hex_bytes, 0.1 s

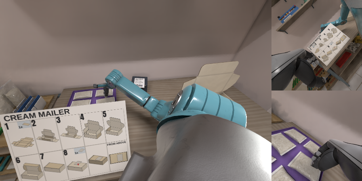R -192 492 540, -25 97 -7, -26 0 97, 3, tips 16 37 124, 21 51 125, 5 59 125. L -387 263 -153, 1 99 14, 0 14 -99, 49, tips 15 -15 124, 21 -79 125, 4 -79 126. Base. Head -62 40. Camera 568, 0 64 77, 100 0 0

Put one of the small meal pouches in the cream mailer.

800800800800800800FFF7FA7F28008008108048008008008008008008008008007C8800800800800800800800800800800800800800800
